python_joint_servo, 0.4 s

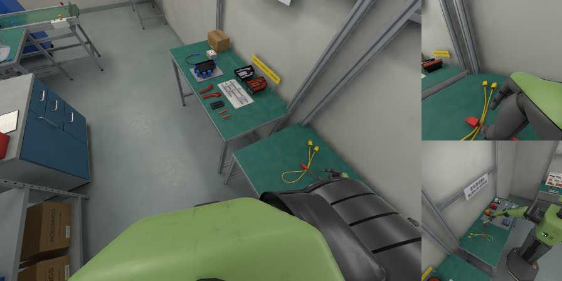R joints -23 49 24 53 108, 211 -627 64, 59 38 -71, 62 -78 10, 18, tips 15 23 124, 15 70 126, 6 43 74, -10 40 66. Torso joints 867. Base. Camera 115 -13 794, 48 -9 -87, -18 -98 0
arm.servo_j([-0.396, 0.849, 0.421, 0.934, 1.877])
arm.gripper.move(0.018)
arm.move_thumb(0.015, 0.023, 0.124)
arm.move_index(0.015, 0.070, 0.126)
arm.move_middle(0.006, 0.043, 0.074)
arm.move_ring(-0.010, 0.040, 0.066)
torso.move(0.867)
base.move(0.000, 0.000, 0.000)

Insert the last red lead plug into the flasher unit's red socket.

arm.servo_j([-0.386, 0.808, 0.450, 0.811, 2.014])
arm.gripper.move(0.019)
arm.move_thumb(0.015, 0.024, 0.124)
base.move(0.000, 0.000, 0.001)
